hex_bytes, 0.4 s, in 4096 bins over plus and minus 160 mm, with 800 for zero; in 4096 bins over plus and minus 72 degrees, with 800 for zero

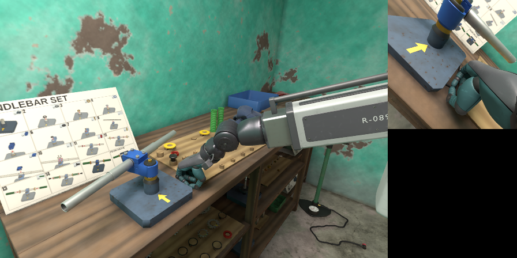R -6 437 613, 1 100 0, -86 1 52, 0, tips 17 40 105, 20 54 103, 6 37 87, -8 31 78, -18 32 70. Base. Camera 433, 1 36 93, 100 -2 0

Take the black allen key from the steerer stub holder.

7F78017EA800800800FFF80982A7DD80B7CD7E78027D17BA8017EF7C480F7ED7BF800800800
